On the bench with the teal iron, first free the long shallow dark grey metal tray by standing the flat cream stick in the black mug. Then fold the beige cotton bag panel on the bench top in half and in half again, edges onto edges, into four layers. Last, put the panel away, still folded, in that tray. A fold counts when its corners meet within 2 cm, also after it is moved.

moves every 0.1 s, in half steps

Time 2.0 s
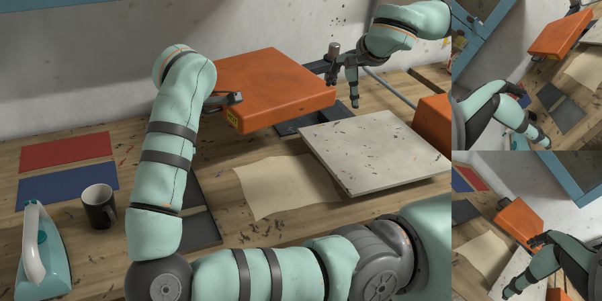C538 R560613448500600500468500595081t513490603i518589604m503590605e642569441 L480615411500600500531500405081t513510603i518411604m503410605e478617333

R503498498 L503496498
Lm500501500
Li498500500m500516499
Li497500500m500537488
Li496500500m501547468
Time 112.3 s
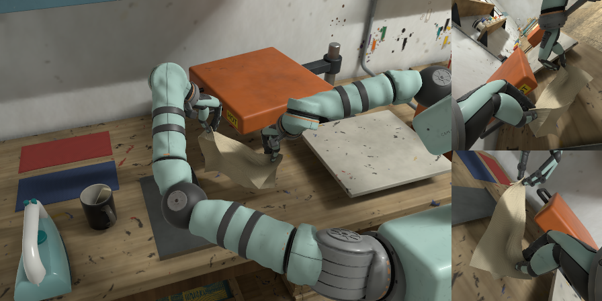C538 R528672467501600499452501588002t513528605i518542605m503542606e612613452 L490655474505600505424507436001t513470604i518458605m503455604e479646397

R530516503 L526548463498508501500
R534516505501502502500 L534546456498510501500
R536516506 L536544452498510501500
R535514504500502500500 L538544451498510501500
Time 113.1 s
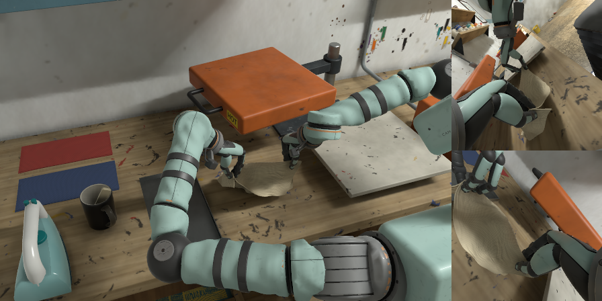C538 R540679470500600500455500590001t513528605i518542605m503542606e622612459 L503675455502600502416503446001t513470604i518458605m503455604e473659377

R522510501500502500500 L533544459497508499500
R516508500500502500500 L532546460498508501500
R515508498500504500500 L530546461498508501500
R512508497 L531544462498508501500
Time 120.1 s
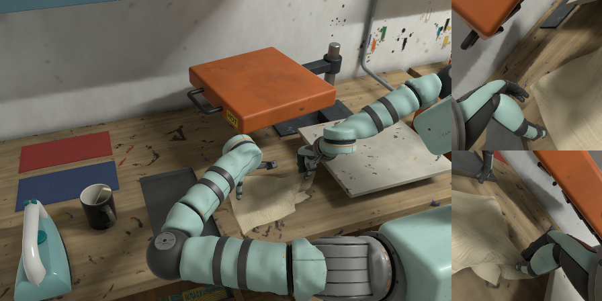C538 R553694475500600500455500589001t513528605i518542605m503542606e631618466 L503693460501600498535497406062t513498604i518424605m503423605e473657375

R507502500 L512498481509500504500
hold
hold
hold
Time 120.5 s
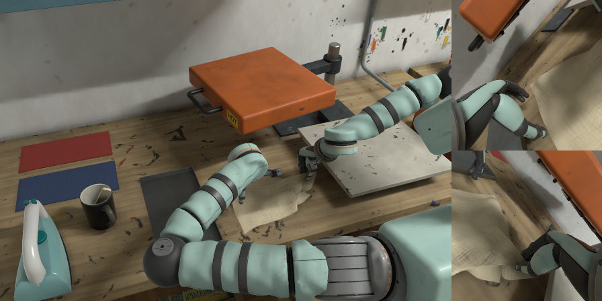C538 R553694475500600500455500589001t513528605i518542605m503542606e631618466 L504693458499600502535502406062t513498604i518424605m503423605e472657373

L507506503500506500500
L511516507500512500500
L511520510500514500500
L512520512500514500500
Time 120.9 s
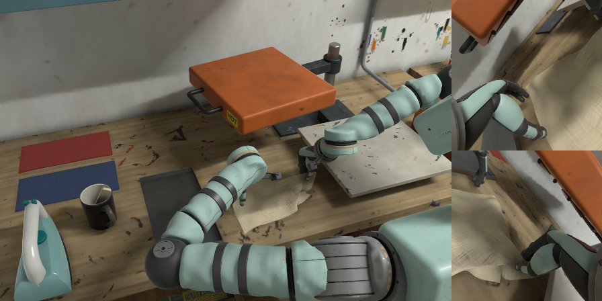C538 R553694475500600500455500589001t513528605i518542605m503542606e631618466 L506696460499600502528502404062t513498604i518424605m503423605e473660373

L511522510500512500500
L509522506500508500500
L507520503500504500500
L503518501500502500500
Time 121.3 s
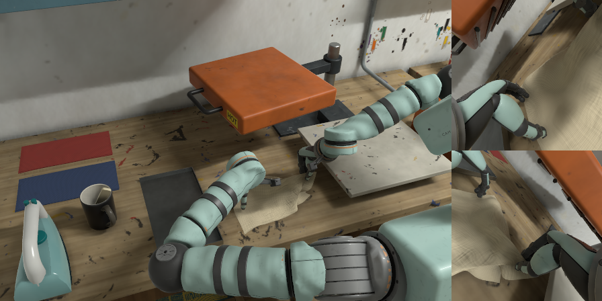C538 R553694475500600500455500589001t513528605i518542605m503542606e631618466 L507702462500600501521501402062t513498604i518424605m503423605e474664374

L502514499
L502510499
L503504498
hold
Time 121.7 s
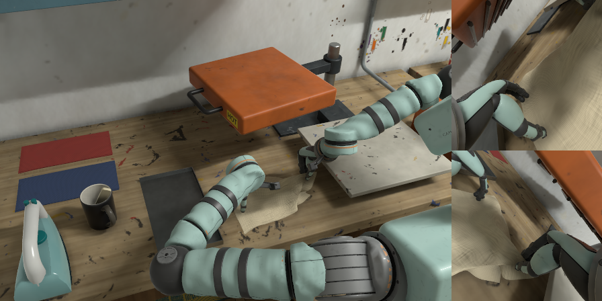C538 R553694475500600500455500589001t513528605i518542605m503542606e631618466 L507704462500600501521501402062t512498604i518424605m503423605e474665374

hold
hold
Lt500494500i500506500m500506500
Lm500510500
Li500506500m500505500
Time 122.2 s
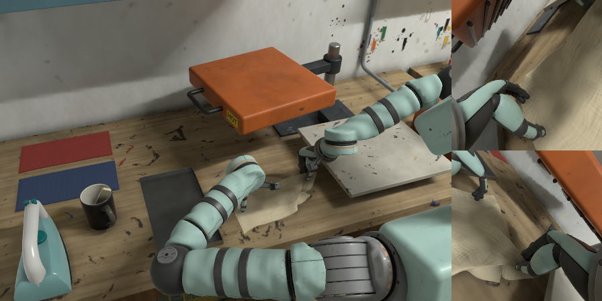C538 R553694475500600500455500589001t513528605i518542605m503542606e631619466 L507704462500600501521501402055t512496604i518428605m503429605e474665374

Lt501494500i500506500m500505500
Lt501494500m500504500
hold
Lt500494500
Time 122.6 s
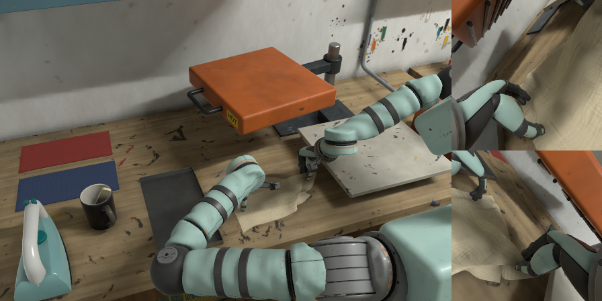C538 R553694475500600500455500589001t513528605i518542605m503542606e631619466 L507704461500600501521501402050t512494604i518433605m503432605e474665374

Lt500497500m500500501
Lt501491500i500505500m500502500
Lt501485499i500509499m500504499
L502504499t501481498i500511499m500506499
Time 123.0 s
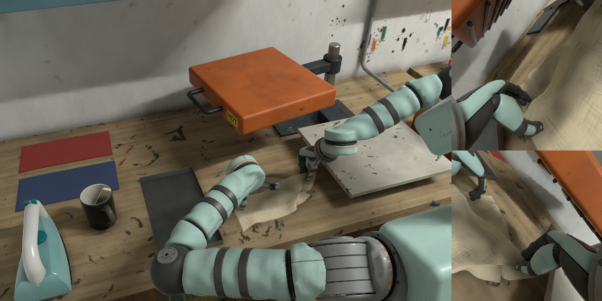C538 R553694475500600500455500589001t513528605i518542605m503542606e631619466 L507704461500600501521501402042t512490604i518437605m503434605e474665374

Lt501483498i500509498m500506499
Lt501491499i500505499m500505500
Lt501498500i500502500
Lt500502501i500500501m500502501
Lt500503501i500499501
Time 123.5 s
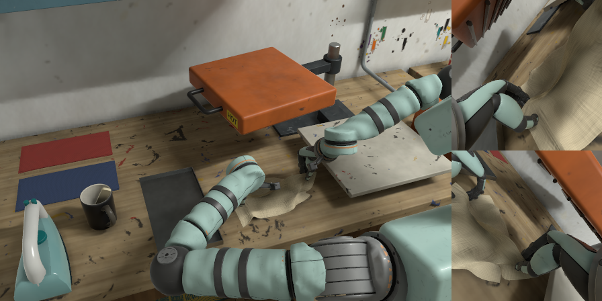C538 R553694475500600500455500589001t513528605i518542605m503542606e631619466 L507704462500600501521501402021t513477603i518445604m503441604e474665374

Lm500501501
Lt500503501m500501501
Li500499501
Lt500503501
Lt500499500i500502500m500503500
Lt501493499i500505499m500505499
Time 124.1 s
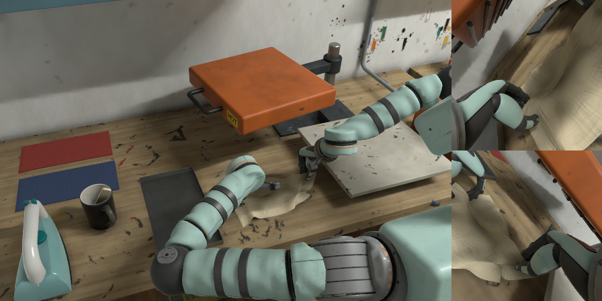C538 R553694475500600500455500589001t513528605i518542605m503542606e631619466 L507704462500600502521502402022t513477603i518445605m503442605e474665374

Lt501488497i499509497m500506498
Lt501488497i499508498m500505499
Lt501491498i500506499m500504500
Li500505499
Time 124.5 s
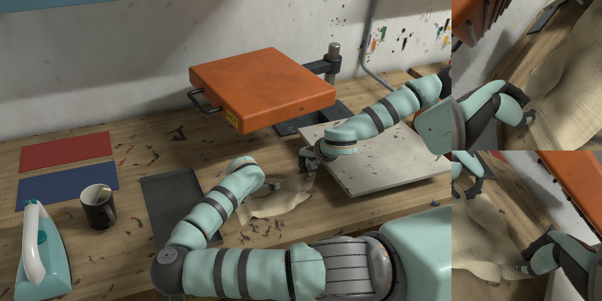C538 R553694475500600500455500589001t513528605i518542605m503542606e631619466 L507705462500600502521502402004t513467601i517453603m503448603e474666374

Lm500503500
Lt500499500i500502500m500502500
Lt500501501i500501501m500501501
Lt500503502i500500501
Li500499501
Lt500502501
Lt499503501
Lt500501500i500501500m500502500
hold
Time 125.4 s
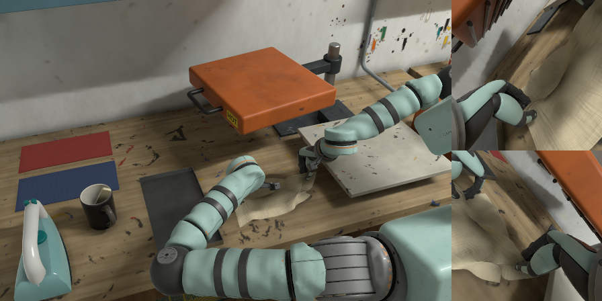C538 R553694475500600500455500589001t513528605i518542605m503542606e631618466 L507704462500600502521502402004t513469603i517454604m503450604e474666374

hold
L503500498
hold
Lt500499500
L502498496
hold
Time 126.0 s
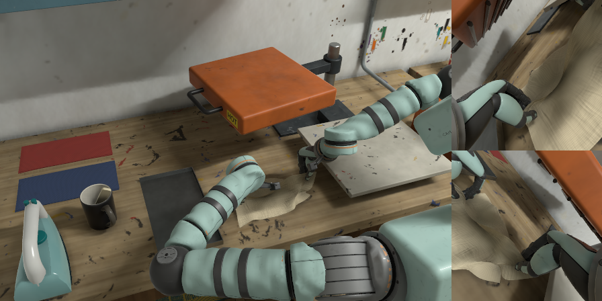C538 R553694475500600500455500589001t513528605i518542605m503542606e631618466 L507704462500600501521501402004t513469603i517454604m503451604e474665374

L502496499
hold
L502490499
L503480498i500501500
L503468498
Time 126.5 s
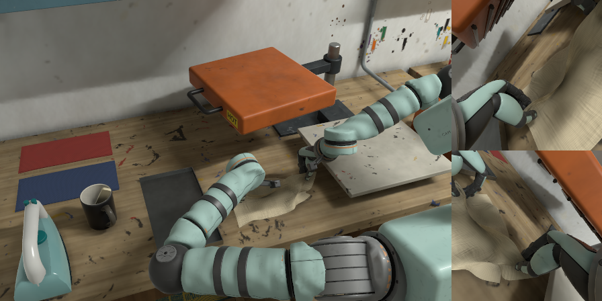C538 R553694475500600500455500589001t513528605i518542605m503542606e631618466 L507703462500600501521501402004t513469603i517454604m503452604e474664374

L502460499
L502466499m500501500
Lt500499500
hold
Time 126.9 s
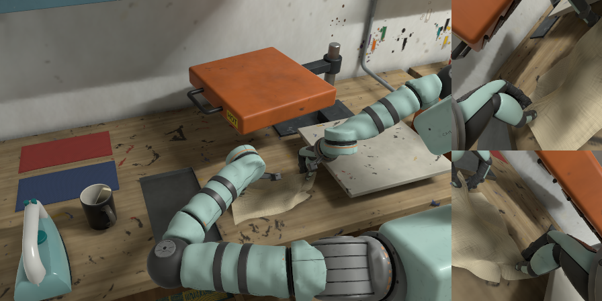C538 R553694475500600500455500589001t513528605i518542605m503542606e631618466 L507697462500600501521501402003t513469603i517454605m503453604e473661375

Li500501500
Lt500499500
hold
Li500502499
R504488495500502500500 L501486494498498501500t500498500m500501500
R506470491497506499500 L500466488496496500500
R506456487496508498500 L497450483494496499500
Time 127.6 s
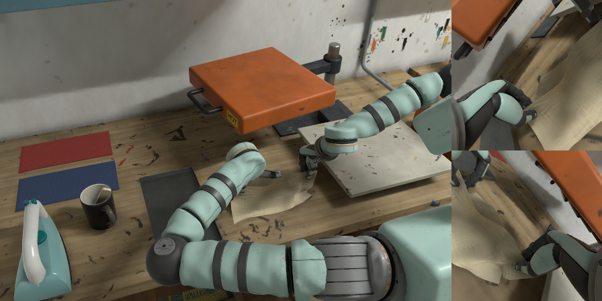C538 R554692475500600499457501590001t513528605i518542605m503542606e632616465 L507694461500600500523500403002t513469604i517455604m503453604e473658375

R508450483493508497500 L499442479492494498500
R510446478491508496500e510478494 L501440471489492497500
R512446469490508495500 L505442462488494496500t500498499m500501500
R514450458487510494500 L510444454485494495500
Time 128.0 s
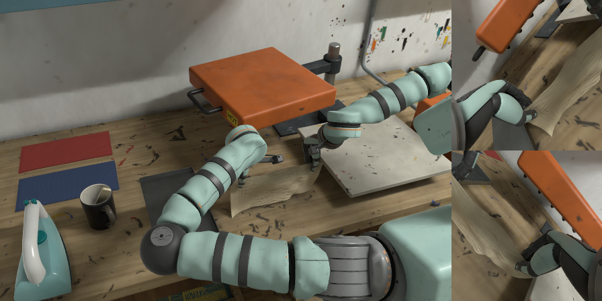C538 R555681470503600492463508593001t513528605i518542605m503542606e633610463 L507682454502600493527492404002t513468604i517455604m503453604e472648373

R515454451485510495500 L513446448483494496500
R516462446484506493500 L515458444482494494500i500502500
R518474445481504493500 L516472441480496494500
R518486449480502494500 L516484446480498494500
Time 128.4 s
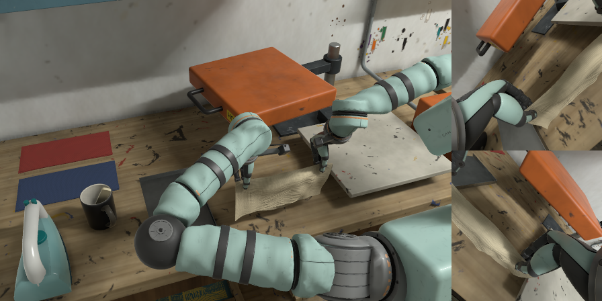C538 R558673457507598480469521593001t513528605i518542605m503542606e634605461 L509673442507598480530479407002t513469603i517455605m503454605e472637368

R515494456482500494500 L515492456482500494500i500502499
R510498470488500496500 L510496470486500497500
L505498485
R503498498
